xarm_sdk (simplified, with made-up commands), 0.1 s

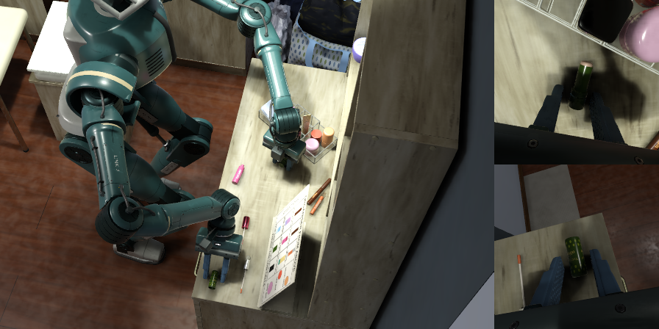R 361 -470 16, -2 -58 -82, -100 4 -1, 34. L 478 -101 13, 0 1 -100, 92 -38 0, 35. Base. Camera 556 -1139 1722, -9 51 -86, 98 18 1
right.set_servo_cartesian([360.7, -470.2, 15.7, -179.6, -35.2, -92.5])
right.set_gripper_position(266)
left.set_servo_cartesian([477.9, -101.0, 13.3, -179.9, -0.5, 67.6])
left.set_gripper_position(269)
base.move(0.0, 0.0, 0.0)

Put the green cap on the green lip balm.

right.set_servo_cartesian([360.8, -470.3, 14.7, -179.6, -34.9, -92.5])
right.set_gripper_position(3)
left.set_servo_cartesian([478.0, -101.1, 13.6, -179.9, -0.5, 67.7])
left.set_gripper_position(2)
base.move(0.0, 0.1, 0.0)
